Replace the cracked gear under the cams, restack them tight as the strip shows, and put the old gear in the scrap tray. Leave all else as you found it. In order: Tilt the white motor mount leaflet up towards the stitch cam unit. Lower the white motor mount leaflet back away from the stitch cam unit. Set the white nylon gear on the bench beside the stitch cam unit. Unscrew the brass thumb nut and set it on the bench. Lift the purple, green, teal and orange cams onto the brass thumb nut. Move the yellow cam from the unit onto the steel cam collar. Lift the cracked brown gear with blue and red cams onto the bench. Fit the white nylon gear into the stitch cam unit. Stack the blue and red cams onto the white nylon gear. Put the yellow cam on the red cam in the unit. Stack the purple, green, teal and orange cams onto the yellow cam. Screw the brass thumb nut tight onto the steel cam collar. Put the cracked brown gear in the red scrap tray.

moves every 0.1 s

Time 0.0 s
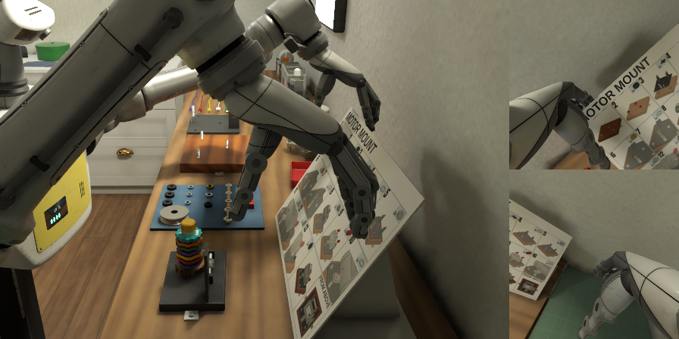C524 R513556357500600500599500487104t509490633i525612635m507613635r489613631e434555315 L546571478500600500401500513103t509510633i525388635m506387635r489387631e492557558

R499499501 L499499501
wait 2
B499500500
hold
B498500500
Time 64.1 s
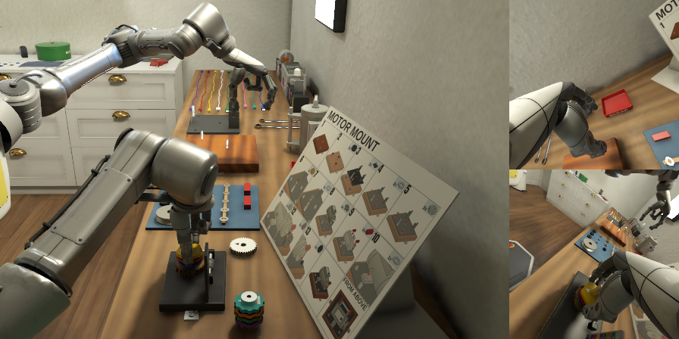C524 R474616429500600502497498600043t514521634i526580636m507581636r489543571e423592340 L501581543502600500402502480063t512489634i526410635m507409635r489457571e409554596

Rt500499500i500495500
Rt500503499i499498499m500498499
Rt500508499i499497499m500496499r500501497
Rt501512498i499496499m500495498r500500497
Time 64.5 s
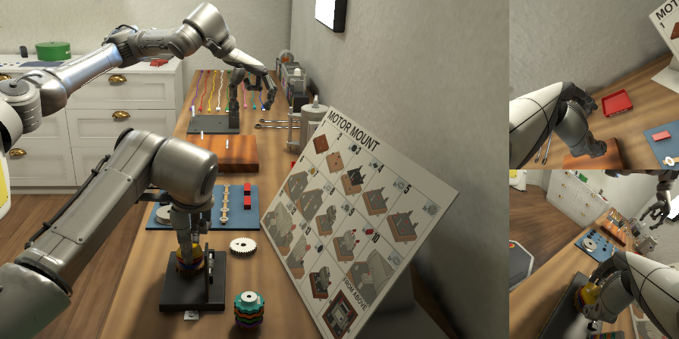C524 R474616429500600502497498600043t514521634i526579635m507580635r489543571e423592340 L501581543502600500402502480063t512489634i526410635m507409635r489457571e409554596

Rt501511498r500500497
R499498500t501511498i500494499m500494498r500500497
R499491500t500511498m500494499r500500497
R499483499t500510498r500500497
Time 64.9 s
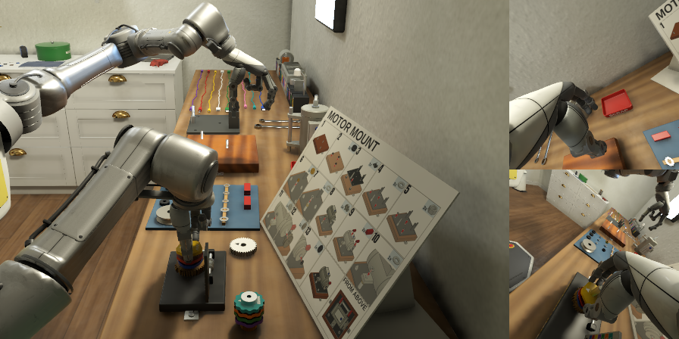C524 R474614429500600502497498600041t514522634i526579635m507580635r489543566e423591340 L501581543502600500402502480063t512489634i526410635m507409635r489457571e409554596

R499474499t500511498i499494499r500501497
R498467499t500511498r500501497
R499464499t500511498r500501497
R500466497t500511498
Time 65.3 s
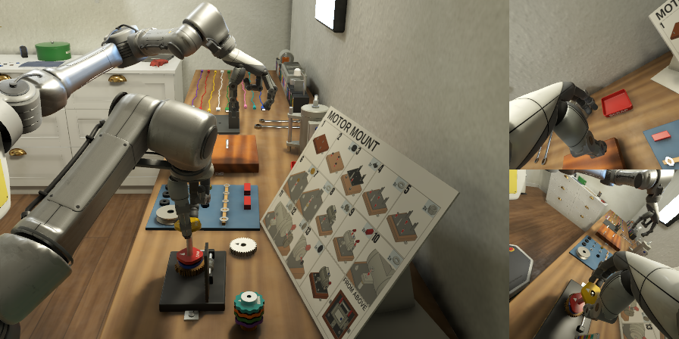C524 R474600429500600502497498600041t514522634i526579635m507580635r489544562e425584341 L501581543502600500402502480063t512489634i526410635m507409635r489457571e409554596

R507474490t500511498r500501498
R516484480t500511498
R527492467t500511498r500502499
R535497457t500511498e500493500 Le502501499
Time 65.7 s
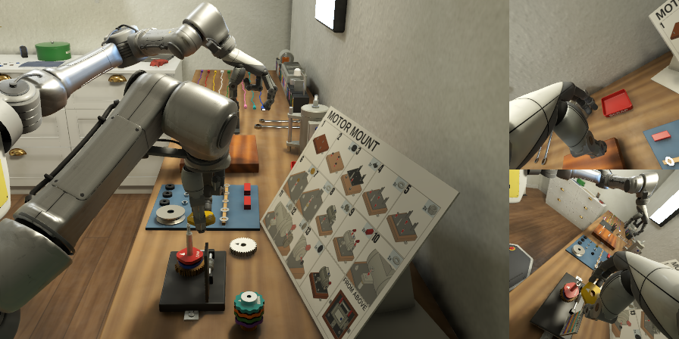C524 R482594419500600503496497600041t514522634i526579635m507580635r489546561e426579342 L501581543503600500402503480063t512489634i526410635m507409635r489457571e409554596

R540499452t500511498e502491502
R540501452t500511498
R533510460t500511498
R524519471t500511498
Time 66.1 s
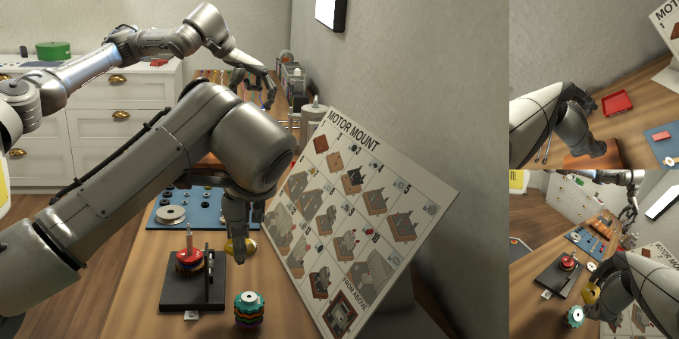C524 R498597401499600503496497600041t514522634i526579635m507580635r489547560e427576343 L501581543503600500402503480063t512489634i526410635m507409635r489457571e409554596

R513522483t500511498
R504520492t500511498
R500512498t500511498
Rt500511498
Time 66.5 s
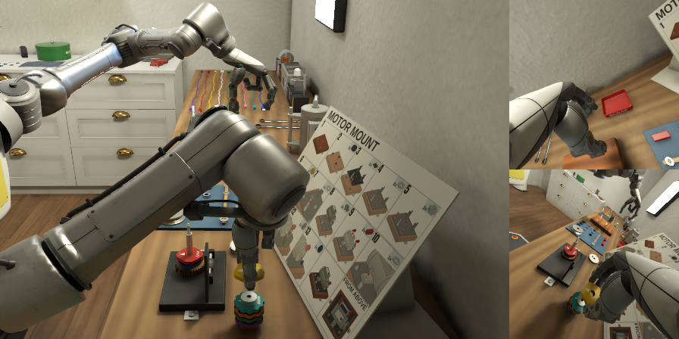C524 R501604398500600503497497600041t514522634i526579635m507580635r489547560e427580344 L501581543502600500402502480063t512489634i526410635m507409635r489457571e409554596

Rt500511498
Rt500511498
R499500499t500511498
R499505499t500511498
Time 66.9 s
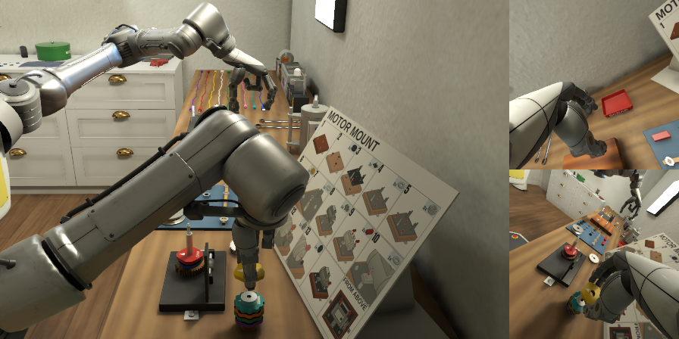C524 R501604398500600502497498600041t514522634i526579635m507580635r489547560e427580344 L501581543502600500402502480063t512489634i526410635m507409635r489457571e409554596

R499512500t500511498
R499518500t500511498
R499520499t499511498
R499516499t499511498
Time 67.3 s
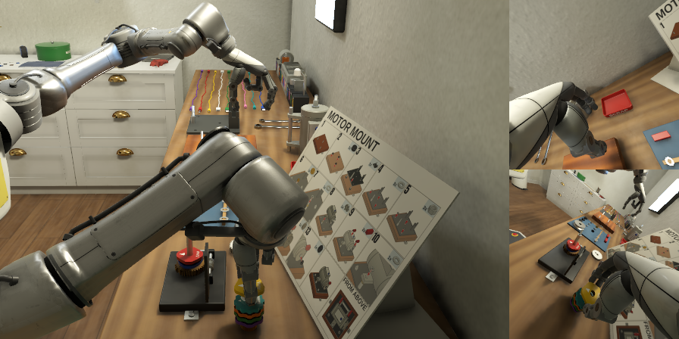C524 R501611398500600502497498600041t514522634i526579635m507580635r489547560e427584343 L501581543502600500402502480063t512489634i526410635m507409635r489457571e409554596

R498510500t499511498
R498505500t499511498
Rt499511498
Rt499511498
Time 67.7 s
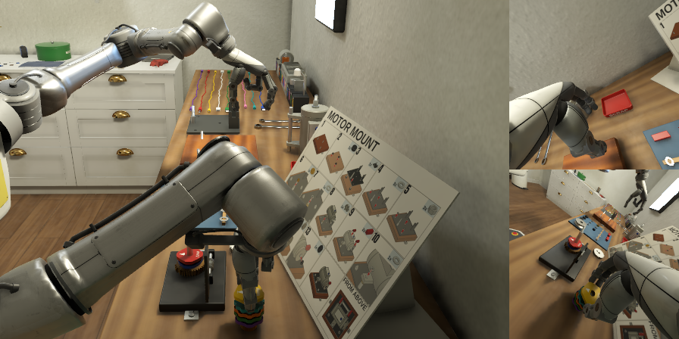C524 R501614398500600502497498600041t514522634i526579635m507580635r489547560e426586343 L501581543502600500402502480063t512489634i526410635m507409635r489457571e409554596

Rt499511498
Rt499508499i499496500m500495499
Rt500503500i500498500m500498500
R499498499t500499500i500501500m500501500
hold
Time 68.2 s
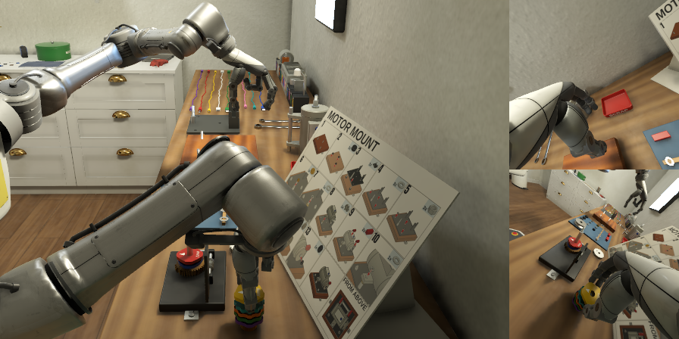C524 R501614398500600502497498600043t514521634i526579636m507580635r489547560e426586343 L501581543502600500402502480063t512489634i526410635m507409635r489457571e409554596

Ri500501500m500501500
Rt500499500i500501500m500501500
Rt500497500i500503500m500503500
Rt499493500i500507500m500507500r500499503
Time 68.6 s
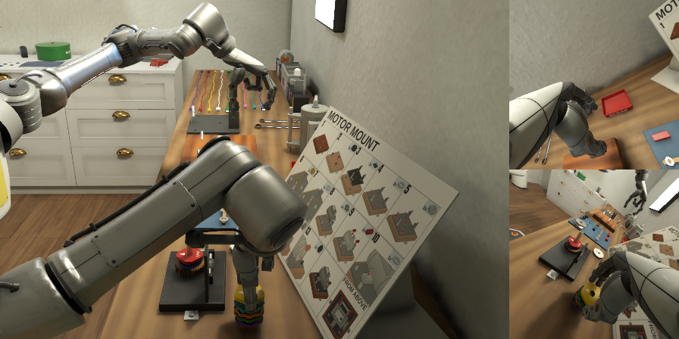C524 R501614398500600502497498600048t513518634i526582635m507583635r489547561e426586343 L501581543502600500402502480063t512489634i526410635m507409635r489457571e409554596

Rt499491500i500510500m500509500r500499506
hold
R498497500m500504500r500499506
R498490500r500498505
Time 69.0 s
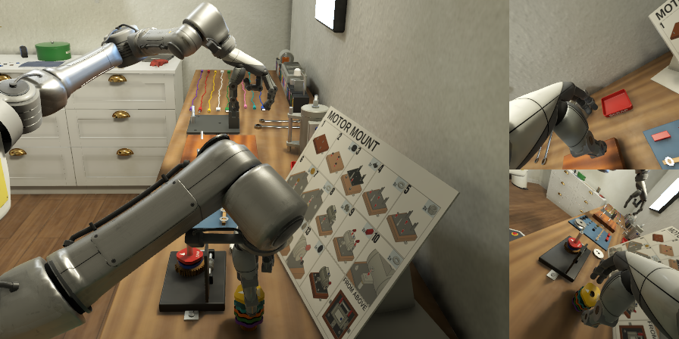C524 R501613398500600502497498600064t512511634i526591635m507591635r489545567e426586343 L501581543502600500402502480063t512489634i526410635m507409635r489457571e409554596

R499481500r500498504
R499470499
R497462500r500500501e504477504
R493464506
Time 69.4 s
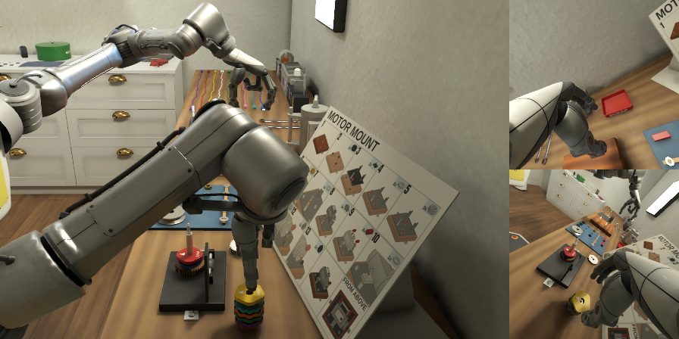C524 R501602398500600502496498600065t512510634i526591635m507591635r489543571e427579344 L501581543502600500402502480063t512489634i526410635m507409635r489457571e409554596

R486473514
R477485525
R468494534
R461499542
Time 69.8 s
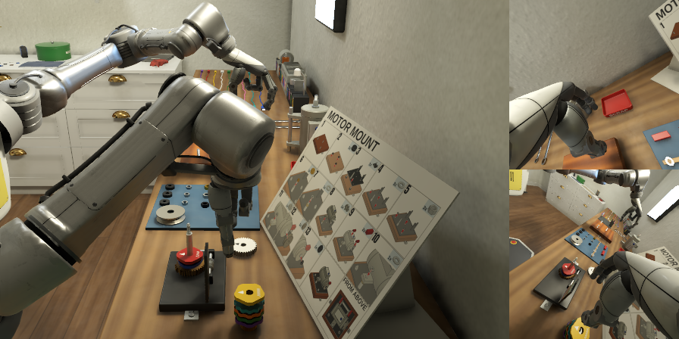C524 R490595410500600502497498600065t512510634i526591635m507591635r489544571e426577342 L501581543502600500402502480063t512489634i526410635m507409635r489457571e409554596

R458500546501500500500
R461503542
R467507534
R478519523e500511501
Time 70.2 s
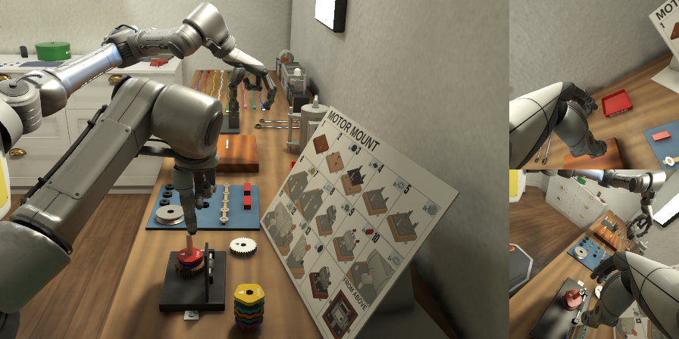C524 R475597427501600502497498600065t512510634i526591635m507591635r489544571e425580341 L501581543502600500402502480063t512489634i526410635m507409635r489457571e409554596

R488532512
R495541504
R497544501
R498539500
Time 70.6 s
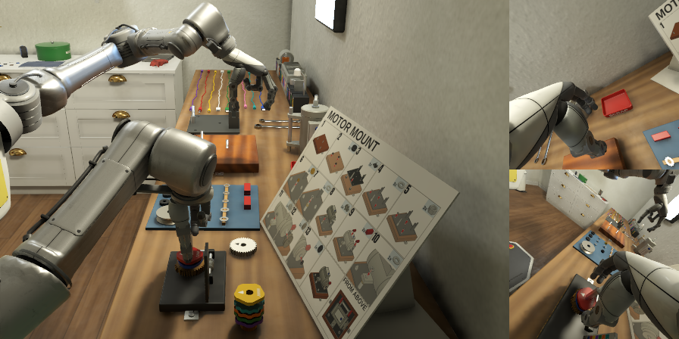C524 R473612429500600502497498600065t512510634i526591635m507591635r489544571e424589340 L501581543502600500402502480063t512489634i526410635m507409635r489457571e409554596

R499530499
R499520499
R499512499
R499505499
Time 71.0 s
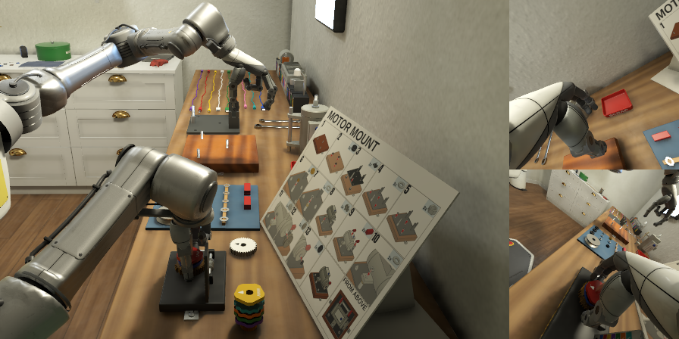C524 R473622429500600503497497600065t512510634i526591635m507591635r489544571e422595340 L501581543502600500402502480063t512489634i526410635m507409635r489457571e409554596

hold
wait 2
R499500499t501504500i500496500m500496500
Rt501507500i500493500m500493500
Rt502510500i500490500m500490500
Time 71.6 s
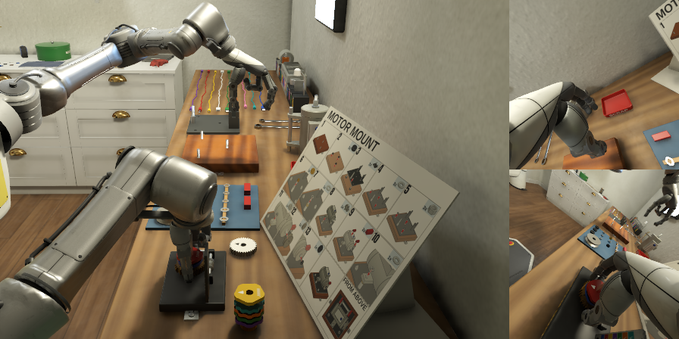C524 R473623429500600503497497600058t512513634i526588635m507588636r489544571e422596340 L501581543502600500402502480063t512489634i526410635m507409635r489457571e409554596

Rt501504500i500495500m500495500
Rt501503500i500496500m500499500
Ri499499500m500498499
Rt500507500i499497500m500496499r500500498
Rt501511498i499496499m500494498r500500497
Rt500511499r500500497
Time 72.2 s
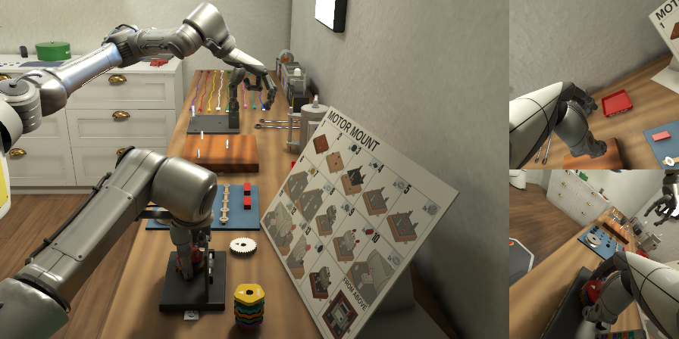C524 R473623429500600503497497600049t513517634i525582636m507584635r489544569e422596340 L501581543502600500402502480063t512489634i526410635m507409635r489457571e409554596

R499498500t501512498i500494499m500493499r500500497
R499492500t500512498r500500497
R499484499t500512498r500500497
R499474499t500512499r500500497
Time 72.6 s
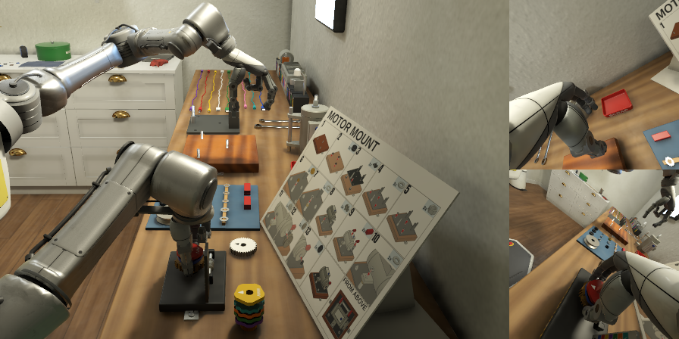C524 R473620430500600503497497600048t513518634i526581635m507583636r489544566e422594340 L501581543502600500402502480063t512489634i526410635m507409635r489457571e409554596

R499468499t500512498r500501497
R498465499t500512498r500501497
R499464499t500512498r500501497
R499465499t500512498r500501498
